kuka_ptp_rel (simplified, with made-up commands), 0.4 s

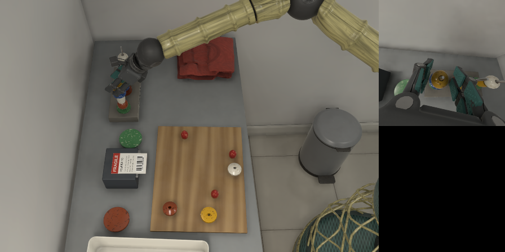R joints 115 23 49 63 -80 -44 43, 1098 -205 183, 61 -1 -79, -2 -100 0, 49. Torso joints 583. Base. Camera 688 596 1234, 10 -54 -84, -98 -18 -1

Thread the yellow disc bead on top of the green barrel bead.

PTP_REL {A1 6.51, A2 2.77, A3 -2.65, A4 13.18, A5 -4.92, A6 -0.03, A7 10.25}
SET_torso({t1 1.0})
